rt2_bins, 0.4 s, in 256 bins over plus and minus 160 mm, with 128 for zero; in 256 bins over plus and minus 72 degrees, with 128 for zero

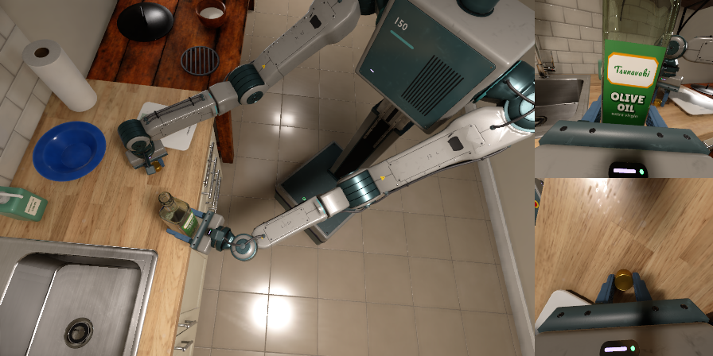R 763 -395 16, 0 0 -100, 99 -17 0, 31. L 810 -149 127, 46 -88 -7, -89 -46 0, 62. Camera 785 122 934, -30 -24 -92, -76 65 8

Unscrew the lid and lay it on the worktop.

0 128 128 128 128 128 128 90 128 128 128 128 128 128 135
